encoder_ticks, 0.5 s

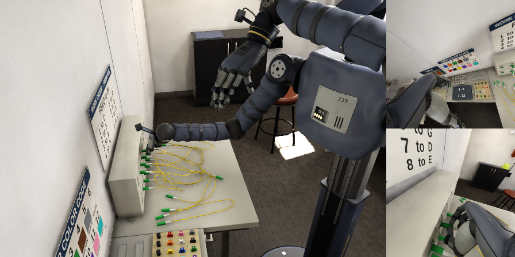R joints 17 25 9 84 -24 -93 109, 505 -578 1032, 36 -25 -90, -50 -87 4, 0, tips 18 36 107, 19 56 109, 7 45 63, -10 42 56, -22 41 51. L joints 128 5 -83 94 92 -97 88, 433 -86 1471, 0 0 -100, -100 0 0, 96, tips 15 12 123, 21 -106 124, 4 -106 125, -13 -107 122, -28 -104 102. Torso joints 912. Base. Camera 863 419 1787, -44 -73 -53, -84 54 -5
2245,2331,2150,3003,1772,986,3291,0,18,36,107,19,56,109,7,45,63,-10,42,56,-22,41,51,3510,2110,1100,3112,3094,948,3053,96,15,12,123,21,-106,124,4,-106,125,-13,-107,122,-28,-104,102,912,0,0,2048

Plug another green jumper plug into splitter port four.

2256,2331,2147,2989,1770,990,3291,0,20,54,95,23,37,94,7,45,63,-10,42,56,-21,41,51,3510,2110,1099,3112,3094,948,3052,96,15,12,123,21,-106,124,4,-106,125,-13,-107,122,-28,-104,102,912,0,0,2048
